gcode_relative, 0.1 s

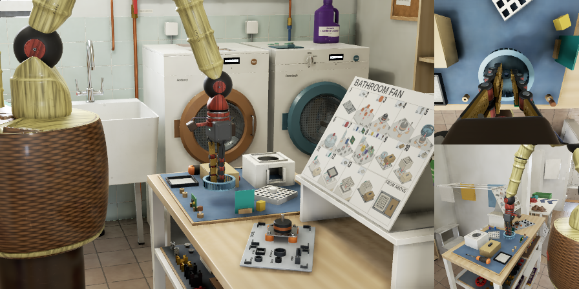R 456 -254 80, 1 0 -100, -33 -95 0, 15. Base. Camera -640 -1631 616, 60 76 -24, 78 -62 0

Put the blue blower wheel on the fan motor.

G91 G1 X-1.3 Y-13.1 Z12.0 A0.0 B0.0 C0.0 S8.1
